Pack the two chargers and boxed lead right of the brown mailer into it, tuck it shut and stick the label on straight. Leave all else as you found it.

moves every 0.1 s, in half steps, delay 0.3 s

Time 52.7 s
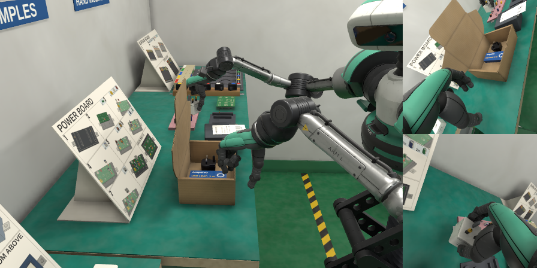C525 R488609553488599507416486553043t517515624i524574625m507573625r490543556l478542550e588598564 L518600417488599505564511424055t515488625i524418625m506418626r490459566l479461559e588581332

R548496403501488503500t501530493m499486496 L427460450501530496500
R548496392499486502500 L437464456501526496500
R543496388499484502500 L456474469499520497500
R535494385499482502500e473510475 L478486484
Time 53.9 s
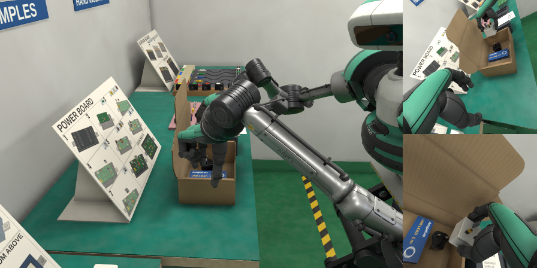C525 R504606490484599503405484525043t517515624i524573625m506573625r490543556l478542550e576604548 L500590404493599508542510410055t515488625i524418625m506418626r490459566l479461559e575583340

R478498396501484498500e466480430
R485506424500488500500e480488450
R491514454e491492478
R494512481e496494494
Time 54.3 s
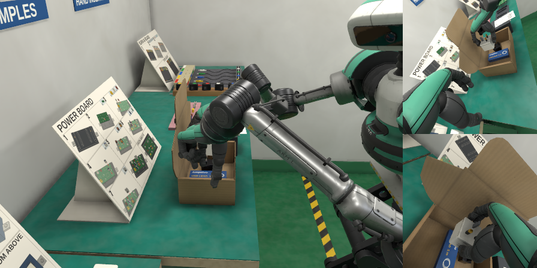C525 R501606468486599502402486515043t515515624i524573625m506573625r490543556l478542550e565602531 L500590404493599508542510410055t515488625i524418625m506418626r490459566l479461559e575583340

hold
R500500500500498500500
R502498501
hold
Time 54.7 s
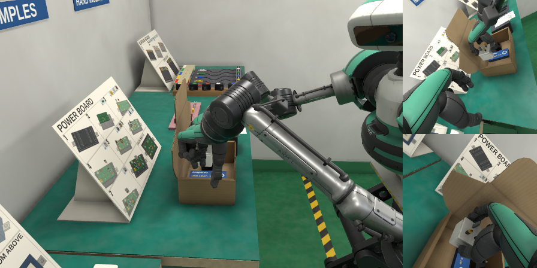C525 R498608456486599502401486510043t515515625i524573625m506573625r490543556l478542550e562599523 L500590404493599508542510410055t515488625i524418625m506418626r490459566l479461559e575583340

hold
hold
R507524505
R514550509498500499500
R512570509
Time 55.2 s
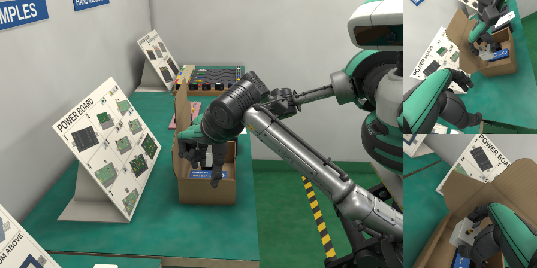C525 R498608456486599502401486509043t515515624i524573625m506573625r490543556l478542550e562599524 L500590404493599508542510410055t515488625i524418625m506418626r490459566l479461559e575583340

R507576505
R504574501
R502564501
R502546501e510514508
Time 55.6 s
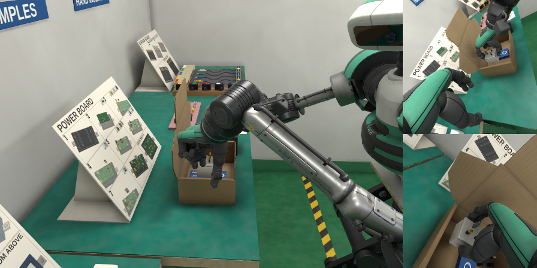C525 R500619457487599501401487509043t515515625i524573625m506573625r490543556l478542550e565605527 L500590404493599508542510410055t515488625i524418625m506418626r490459566l479461559e575583340

R500528500t501524495i499489498m500490497e506506506
R500512500t500508499i500496499m500496499
Rt500499500i500501500m500501500
Rt500499500i500501500m500501500
